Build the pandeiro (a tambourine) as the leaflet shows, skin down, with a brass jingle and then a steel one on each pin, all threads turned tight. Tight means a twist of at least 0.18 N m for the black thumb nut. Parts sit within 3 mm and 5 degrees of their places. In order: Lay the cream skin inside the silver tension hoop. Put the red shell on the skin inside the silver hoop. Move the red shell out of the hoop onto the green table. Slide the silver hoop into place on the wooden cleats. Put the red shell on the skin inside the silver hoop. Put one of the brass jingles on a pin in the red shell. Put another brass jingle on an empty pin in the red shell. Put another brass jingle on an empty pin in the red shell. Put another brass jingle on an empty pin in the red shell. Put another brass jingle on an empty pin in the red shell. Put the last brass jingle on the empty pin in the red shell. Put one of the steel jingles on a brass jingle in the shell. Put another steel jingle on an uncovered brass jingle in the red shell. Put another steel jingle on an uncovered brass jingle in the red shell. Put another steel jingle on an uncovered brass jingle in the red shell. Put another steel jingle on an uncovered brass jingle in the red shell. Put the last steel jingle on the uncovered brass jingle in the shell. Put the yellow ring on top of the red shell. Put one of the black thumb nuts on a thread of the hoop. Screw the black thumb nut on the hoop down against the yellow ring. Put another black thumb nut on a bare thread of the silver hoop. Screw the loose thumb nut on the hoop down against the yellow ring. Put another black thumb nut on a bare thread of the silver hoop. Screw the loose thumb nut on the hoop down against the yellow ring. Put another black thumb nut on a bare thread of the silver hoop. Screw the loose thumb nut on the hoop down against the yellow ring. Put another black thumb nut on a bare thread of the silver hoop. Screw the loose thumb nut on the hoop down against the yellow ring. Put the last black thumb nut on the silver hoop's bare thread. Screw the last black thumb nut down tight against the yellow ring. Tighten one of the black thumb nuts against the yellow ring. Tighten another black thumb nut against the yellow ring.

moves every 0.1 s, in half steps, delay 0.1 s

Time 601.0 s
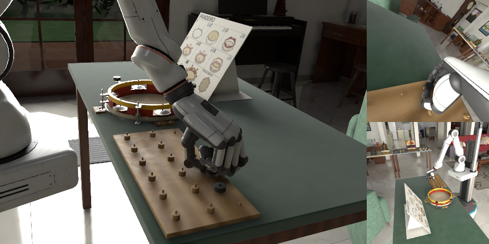C522 R524603428500600500594500467009t524543655i525587657m509561605r486557593l470556584e447448412

R498498499t501508496i501492496l501501496
R500482500t501507497i501493497m500500495r500500496l501501496
R500462500t501508498i501492497m500500495r500500496l501501496
R497436501r500500496
R492418506m500500496r500501496l500501497
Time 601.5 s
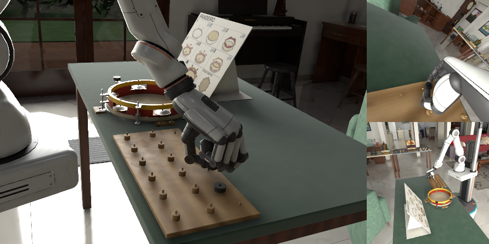C522 R524598428500600500594500467007t525545654i525585656m509562598r486557587l470557578e439445408

R475416528m500500496r500501496l500501497
R454424555
R434452576499498502500m500500496r499501496l500501497
R424482589
R421498593m500501497r499502498l500501498
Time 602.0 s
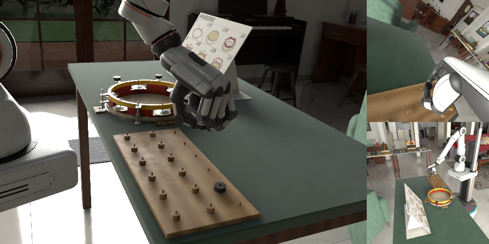C522 R513580441501600499594499467007t525545654i525585656m509562592r486558582l469558574e423442401

R420500595501496504500
R418502594501484504500m500502498r500502499
R421502593501468504500
R420502595503456505500r500502499
R420500595503448505500
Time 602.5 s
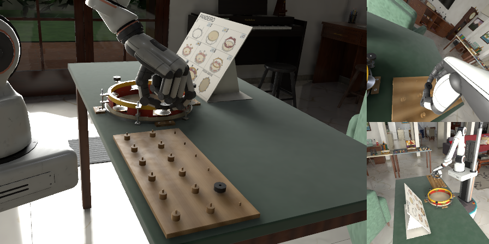C522 R491580467501600498598498482008t525545654i525585656m509564589r486560580l469559573e422443404

R418500594503442503500
R418500594503438503500
R421500593503436503500
R421500593503436505500
R421500593503440505500
